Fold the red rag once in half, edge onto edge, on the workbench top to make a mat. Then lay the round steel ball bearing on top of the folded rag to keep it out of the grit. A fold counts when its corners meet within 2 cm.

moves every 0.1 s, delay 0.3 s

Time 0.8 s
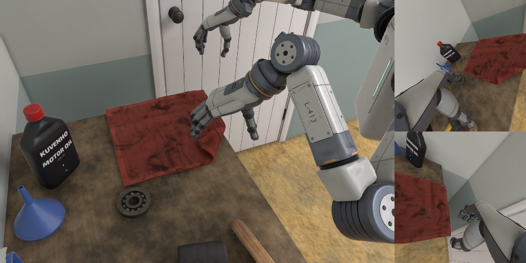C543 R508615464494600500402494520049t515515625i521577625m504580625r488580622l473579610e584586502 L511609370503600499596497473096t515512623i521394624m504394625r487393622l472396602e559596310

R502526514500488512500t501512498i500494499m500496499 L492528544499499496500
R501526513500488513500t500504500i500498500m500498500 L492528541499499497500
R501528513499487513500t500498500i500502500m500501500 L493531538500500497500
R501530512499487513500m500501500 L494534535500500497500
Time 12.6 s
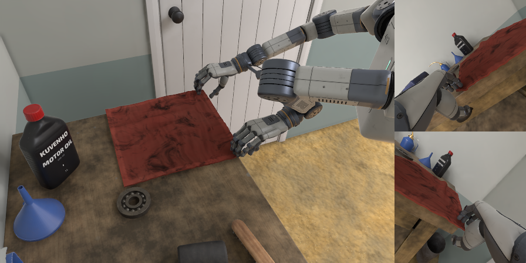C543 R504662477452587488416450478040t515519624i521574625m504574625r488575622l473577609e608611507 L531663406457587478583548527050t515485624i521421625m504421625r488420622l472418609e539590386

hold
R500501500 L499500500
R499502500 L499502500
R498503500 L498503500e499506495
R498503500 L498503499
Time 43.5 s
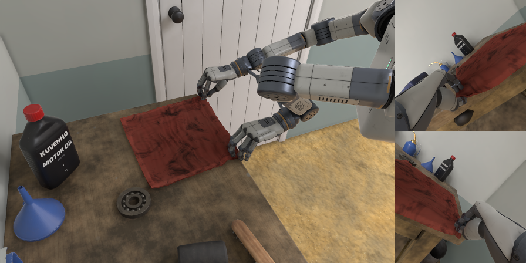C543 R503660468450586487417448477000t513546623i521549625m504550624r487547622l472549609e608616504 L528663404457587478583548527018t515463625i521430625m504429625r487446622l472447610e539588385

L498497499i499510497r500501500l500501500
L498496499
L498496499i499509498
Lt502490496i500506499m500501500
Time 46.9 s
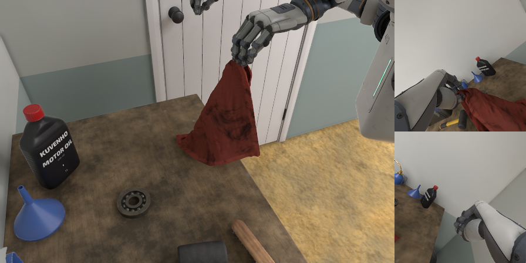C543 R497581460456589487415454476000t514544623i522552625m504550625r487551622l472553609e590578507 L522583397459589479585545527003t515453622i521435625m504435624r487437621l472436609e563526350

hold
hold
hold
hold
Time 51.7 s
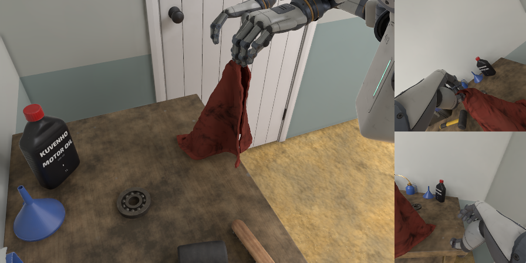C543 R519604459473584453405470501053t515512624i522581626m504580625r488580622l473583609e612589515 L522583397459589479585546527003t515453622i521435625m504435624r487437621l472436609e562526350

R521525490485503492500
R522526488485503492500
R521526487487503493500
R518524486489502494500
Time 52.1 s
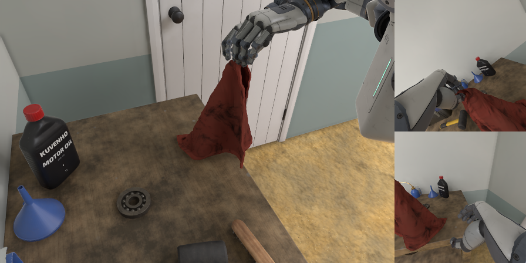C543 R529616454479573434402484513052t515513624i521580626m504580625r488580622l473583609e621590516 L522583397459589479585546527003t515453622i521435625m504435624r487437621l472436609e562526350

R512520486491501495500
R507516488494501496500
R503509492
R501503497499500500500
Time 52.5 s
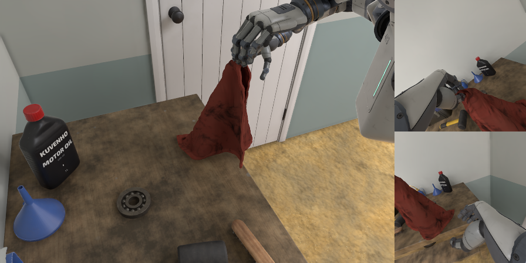C543 R538626448483560422402497519052t515513624i521580626m504580625r488580622l473583609e628591516 L522583397459589479585546527003t515453622i521435625m504435624r487437621l472436609e562526350

hold
hold
hold
hold
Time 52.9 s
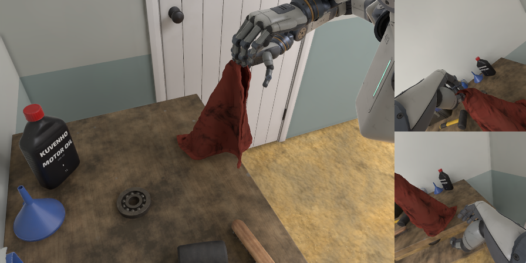C543 R539629445484557420402500520052t515513624i521580626m504580625r488580622l473583609e627594516 L522583397459589479585546527003t515453622i521435625m504435624r487437621l472436609e562526350

hold
R496501496503499499500t500492500i500508500m500508500r500509500l500507500 L501500500
R492502493506498499500t500481500i500516500m500519500r500516500l500514497 L502500501
R489503490509496500500i500515500r500516499l500512496 L504501502
R488504487511494500500i500511499r500511499l500508496 L505502502500499500500
R488505486513494499500 L505502502
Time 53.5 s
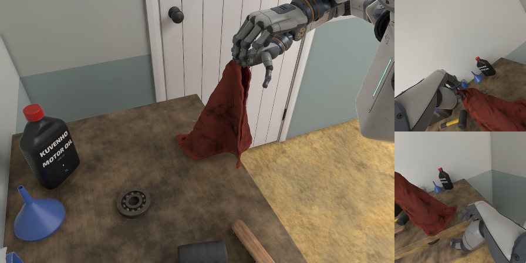C543 R539629445485559421402501519056t515512624i521582626m504582625r488583622l472586610e626594516 L522583397459589479585546527003t515453622i521435625m504435624r487437621l472436609e562526350

R487505485515493498500r500502500e466506492 L505502502500499500500
R488506485516492498500e464503490 L505503501500499500500
R489506486517492499500e465500489 L504503501
R490507486516493499500 L504503502501499500500
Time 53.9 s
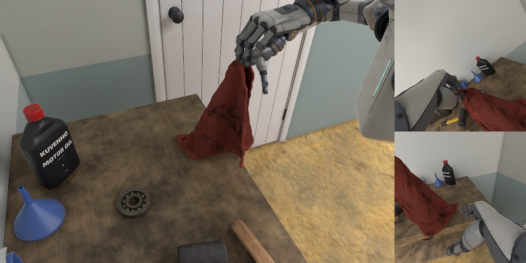C543 R533632439493573432401499510090t515494624i521599625m504599625r487600621l473596606e616599514 L524584398459589479584546528003t515453622i521435625m504435624r487437621l472436609e563526352

R490507485515493499500 L505504502
R490508485516492499500 L505505502500499500500
R492509485516492499500 L504505502500499500500
R493511484516492499500 L505505502500498501500
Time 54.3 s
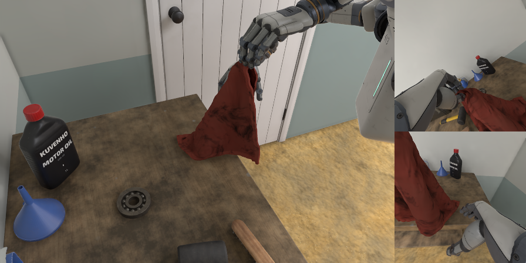C543 R529636433502587451400501498090t515494624i521599625m504599625r487600621l473596606e601599509 L526585398459589479584546530003t515453622i521435625m504435624r487437621l472436609e563525354

R494512483516493499500 L505507501
R495513484514494499500 L504508501500499500500
R497514486512494499500 L504508501501499500500
R500513488508496499500 L503508502500499500500
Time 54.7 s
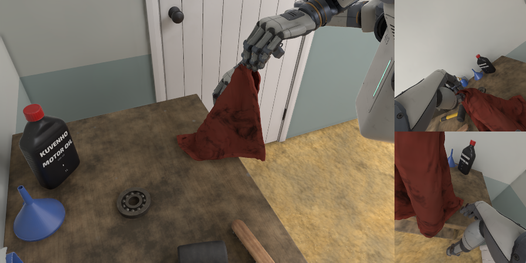C543 R526640428507596471401504488090t515494624i521599625m504599625r487600621l473596606e587599501 L528587399459588478583547531003t515453622i521435625m504435624r487437621l472436609e563525357

R501511491505498500500 L502507502500499500500
R501507495502499500500 L501505501
L501502500
hold
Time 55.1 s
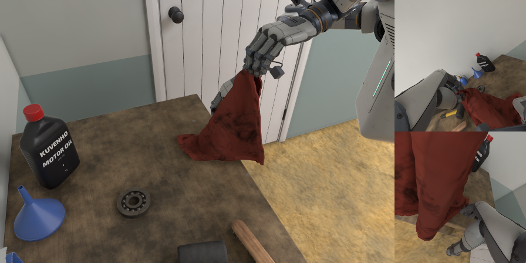C543 R525646423511599490402509480090t515494624i521599625m504599625r487600621l473596606e577599493 L530591399459588478582547532003t515453622i521435625m504435624r487437621l472436609e562526361

hold
hold
R501505496
R502512492
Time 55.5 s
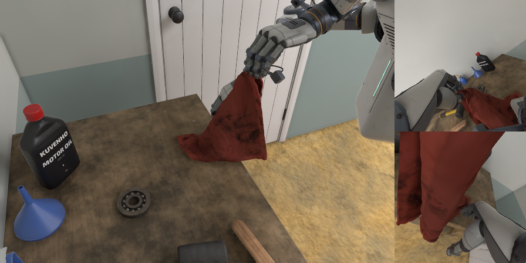C543 R525647421511599492402509480090t515494624i521599625m504599625r487600621l473596606e577599491 L530592400459588478582547533003t515453622i521435625m504435624r487437621l472436609e561526362

R503517490
R503519489
R503519490
R502517492
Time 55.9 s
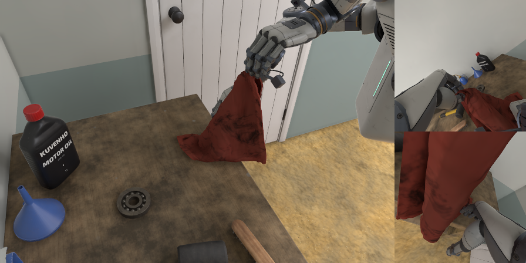C543 R525650420511599492402509480090t515494624i521599625m504599625r487600621l473596606e576601490 L530592400459588478582547533003t515453622i521435625m504435624r487437621l472436609e561526362

R502513495
R501507498
R501505500
Rm500501500
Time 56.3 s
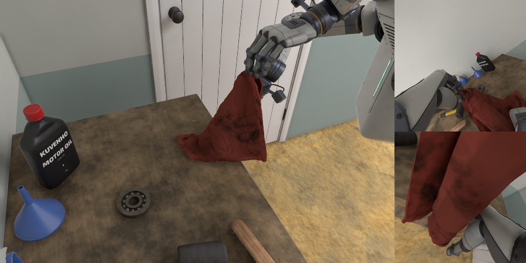C543 R527659415511599492403509480090t515494624i521599625m504599625r487600621l473596606e576605487 L530592400459588478582547533003t515453622i521435625m504435624r487437621l472436609e561526362

hold
hold
Rm500502501
hold
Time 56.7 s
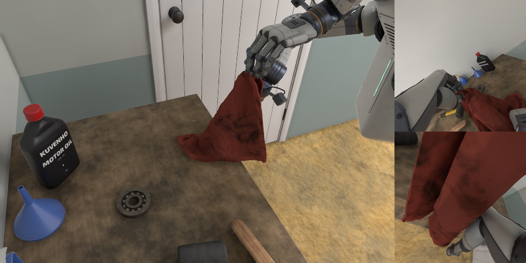C543 R527659415509599492402508480090t515494624i521599625m504598625r487600621l473596606e576606486 L530592400459588478582547533003t515453622i521435625m504435624r487437621l472436609e561526362

Rm501502501
hold
hold
Rm501503501
hold
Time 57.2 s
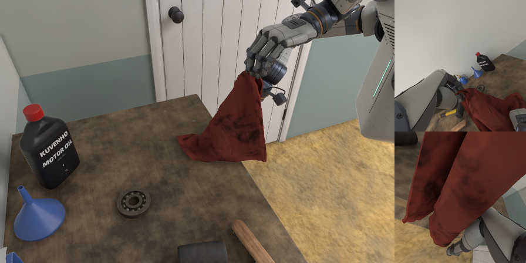C543 R527659415509599492402507480090t515494624i521599625m504599625r487600621l473596606e576606486 L530592400459588478582547533003t515453622i521435625m504435624r487437621l472436609e561526362

hold
Rm500503501
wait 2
R499503505 L501501501
R497502511 L503503502
R495503518 L505506502
R494503522m499502500 L507508503
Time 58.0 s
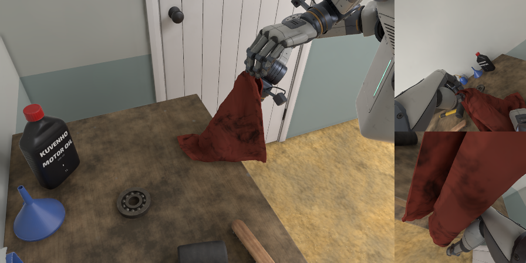C543 R527659415509599492402507480090t515494624i521599625m504599626r487600621l473596606e576606486 L530592400459588478582547533003t515453622i521435625m504435624r487437621l472436609e561526362

R492503525 L507510503
R491503528m498500500 L506512503
R491503528 L506513503
R492503528m498498500 L505514503e500502514
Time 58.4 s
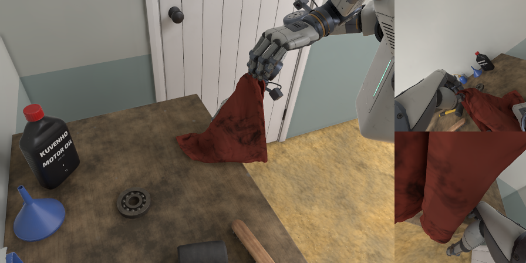C543 R525659420509599491402507479091t515494624i521599625m505601626r487600621l473596606e578605490 L532594400459588478582547533003t515453622i521435625m504435624r487437621l472436609e561526365

R492503528 L504516502
R491503527m498498501 L503517502
R491503527 L501518502
R491503528m498499501 L501520502
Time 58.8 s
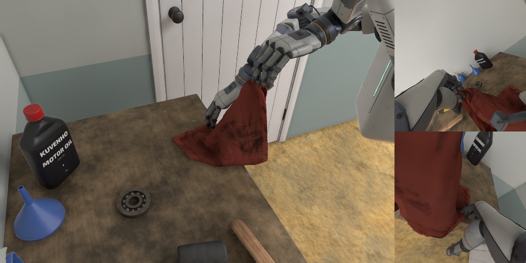C543 R521659432510599491402508479091t515494624i521599625m505601625r487600621l473596606e582602496 L535600402459588478582547533003t515453622i521435625m504435624r487437621l472436609e560528370

R492504527 L500521501
R493504525 L499520501e489515512
R494504520m498500500 L499516501e487516508
R496504515 L499513500e489514505
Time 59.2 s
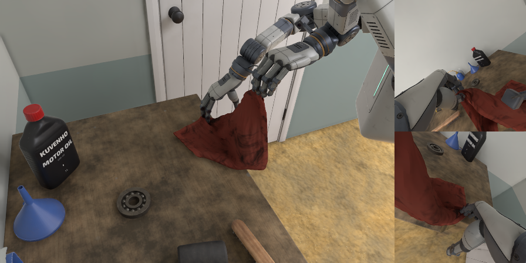C543 R517659443509599491402507479090t515494624i521599625m504599625r487600621l473596606e585600499 L537608402459588478582547533003t515453622i521435625m504435624r487437621l472436609e558531377

R499503509 L499507500e494508502
R500503505m497500501
hold
Rm498500501
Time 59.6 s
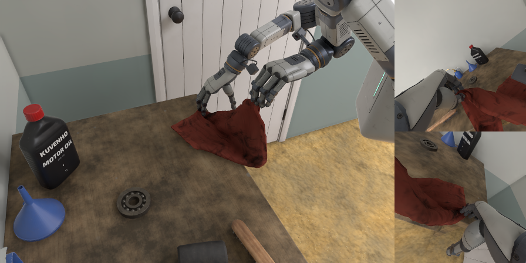C543 R514659450509599491402507479090t515494624i521599625m504599625r487600621l473596606e587599501 L536615402459588478582547533003t515453622i521435625m504435624r487437621l472436609e553537381

hold
hold
hold
hold
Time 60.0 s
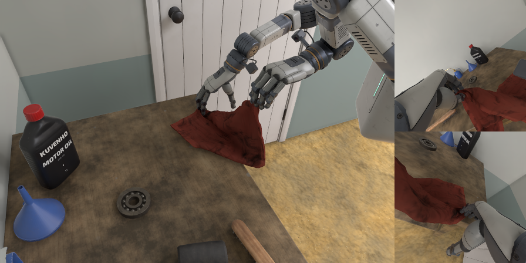C543 R514659451509599491402507479090t515494624i521599625m503599625r487600621l473596606e587599501 L536616402459588478582547533003t515453622i521435625m504435624r487437621l472436609e553538381

Rm499501500
hold
R500503502m500501500 L499502500
R497502504500501498500m500501501 L498507500e495507502
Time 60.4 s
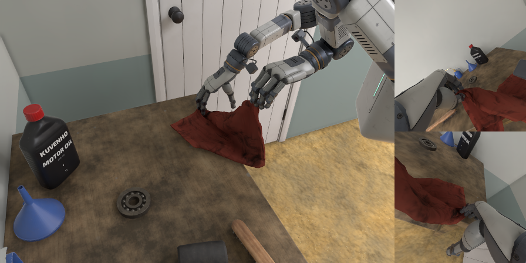C543 R514659451509599491402507479090t515494624i521599625m503599625r487600621l473596606e587599501 L536616402459588478582547533003t515453622i521435625m504435624r487437621l472436609e553538381

R492502506500502498500 L496512499e491514503
R485502507500504498500 L493517498e485521501
R480503507501504498500 L488521497e483524498
R476503504501504498500 L484521495500500500500e486521496
R473503501500504498500m499503500 L480519494e487518492
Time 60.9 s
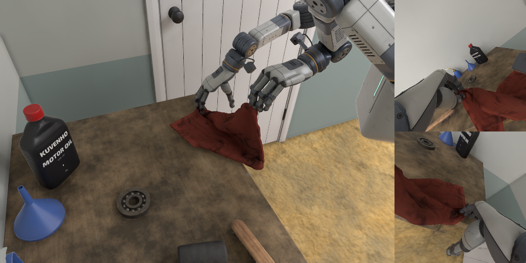C543 R512659452510599491402508480090t515494624i521599625m504598626r487600621l473596606e586599501 L536619402459588478582547533003t515453622i521435625m504435624r487437621l472436609e551541382

R472504499500504499500m499504500 L478515493
R472504497500504499500m499505500 L477512493
R472504495 L476509492e492509483
R472504493500503498500m500506500 L475506492e490512478
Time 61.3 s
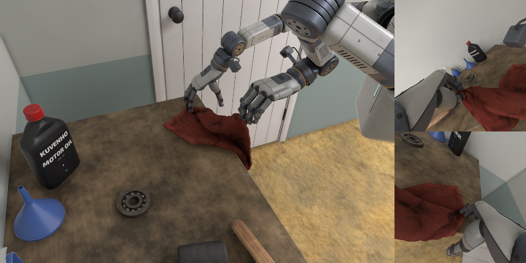C543 R502659453510599491401509486089t515494624i521599625m504597626r487600621l473596606e580599495 L529627400459588477582547533003t515453622i521435625m504435624r487437621l472436609e544550380

R474504492m500506500 L476504492e491512477
R477504493501502499500m500506500 L478502493e493511478
R482504494500502499500m500506500 L482501495e497505486
R488504495m500506500 L488500497
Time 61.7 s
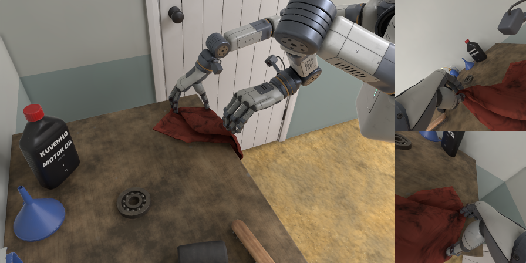C543 R491659452510599490401509490089t515494624i521599625m504597625r487600621l473597606e571599484 L521631397459588477582547533003t515453622i521435625m504435624r487437621l472436609e540554373

L494499498
hold
hold
hold
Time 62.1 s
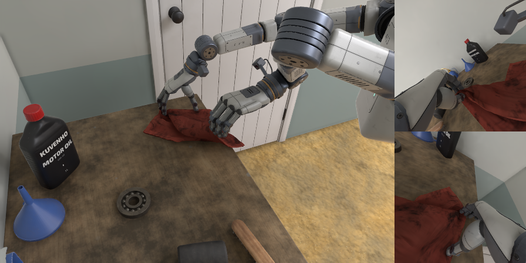C543 R482659449510599490401509493090t515494624i521599625m504600625r487600621l473597606e565598473 L512632395459588478582546533003t515453622i521435625m504435624r487437621l472436609e538556366

Rm500503501
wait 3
R502496500t500512500i500487500m500489500r500488500l500489503
R504487501500500499500l500488503
R509479501500499503500t500510500i500488500m500489500r500488500l500487501
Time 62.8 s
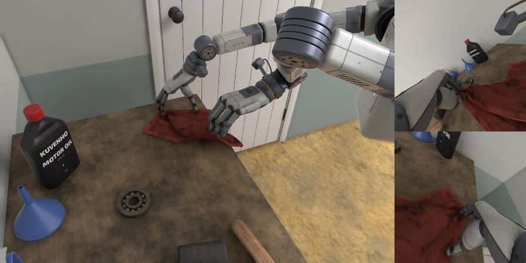C543 R481659448509599490401509493091t515494624i521599625m504600625r487600621l473597606e565598472 L511632394459588478582547533003t515453622i521435625m504435624r487437621l472436609e539556365

R515475501500499507500t500510500i500489500m500488500r500488500
R521478502500498511500t500510500i500495500m500488500r500494500l499500498
R524483502499498514500i500495500m500495500r500495500l499500499
R526488501499497516500t500503500i500497500m500496500r500497500
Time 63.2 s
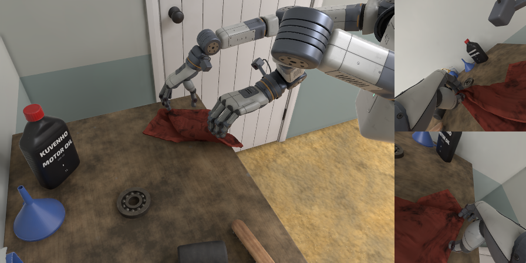C543 R484653449506599491400506493065t515507625i521585625m504589626r487586622l474580611e567596478 L511632394459588478582546533003t515453622i521435625m504435624r487437621l472436609e539556365

R527493500499497516500i500499500m500499500l500499500
R527497500499497515500t500508499i500495500m500495499
R525499501499497515500t500504500i500498500m500499500
R523501501499497515500t500499500i501500500
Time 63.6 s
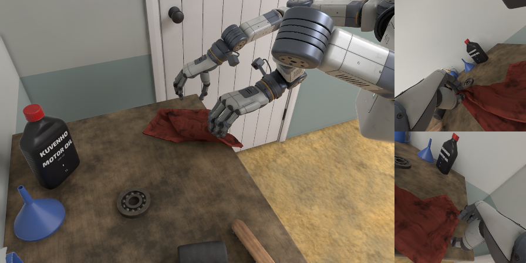C543 R492646450487599490401486490049t515515625i521578625m504580626r488579622l472580609e579595495 L511632395459588478582546533003t515453622i521435625m504435624r487437621l472436609e539556365

R522504500499496514500i500502500e534530508
R518504494499495512500e534545496
R512504494500497509500e532553483
R510506503500500506500e533552476
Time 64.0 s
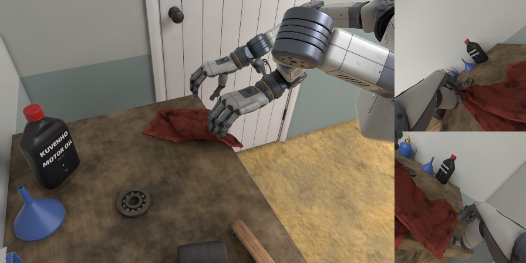C543 R503645450465593488408464487043t515519624i521576625m504577625r488578622l472580609e593602504 L511632395459588478582546533003t515453622i521435625m504435624r487437621l472436609e539556365

R510508507500500505500e531541477 L500501500
R510508505500500506500e528530480
R510509503500499508500e528524480
R513515502500499510500e533523478
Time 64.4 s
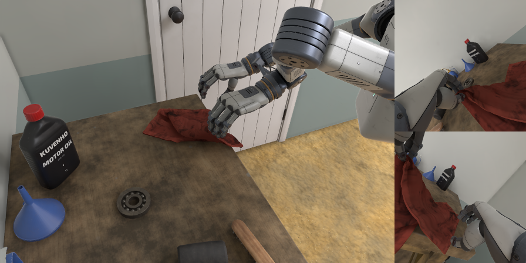C543 R509647449452586486415450483046t515516624i521577625m504577626r488578622l472580609e608623499 L511632394459588478582546533003t515453622i521435625m504435624r487437621l472436609e539556365

R513519503500499509500e530518481
R510519502500499507500e521511487
R505514501e511505493
R501507500500500501500e504502496
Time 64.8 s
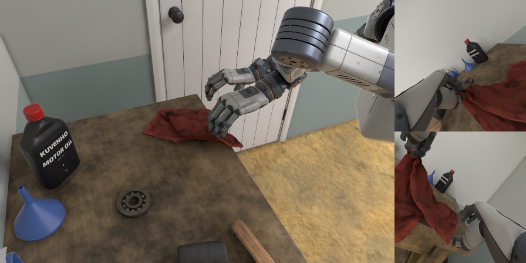C543 R514652451441580485422439482046t515516624i521577625m504577626r488578622l472580609e621634490 L511632395459588478582546533003t515453622i521435625m504435624r487437621l472436609e539556366

R500502500
hold
hold
R500502499
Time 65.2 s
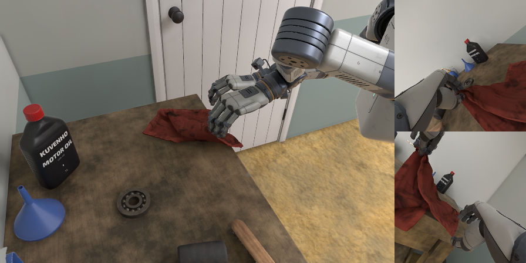C543 R516656451437576485426436482046t515516624i521577625m504577626r488578622l472580609e627637486 L511632395459588478582546533003t515453622i521435625m504435624r487437621l472436609e539556365

R500507498
R499513497
R497515497
R496514498
R495511498
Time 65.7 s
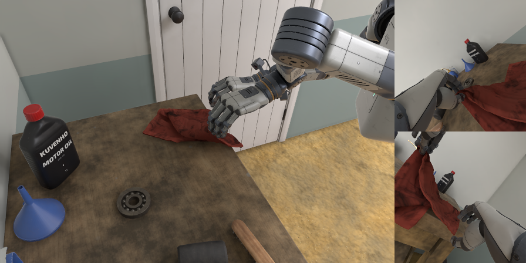C543 R516659451438577485426436482046t515516624i521577625m504577626r488578622l472580609e627638485 L511632395459588478582546533003t515453622i521435625m504435624r487437621l472436609e538556366

R495508498
R496505499
R498504500
R498503500
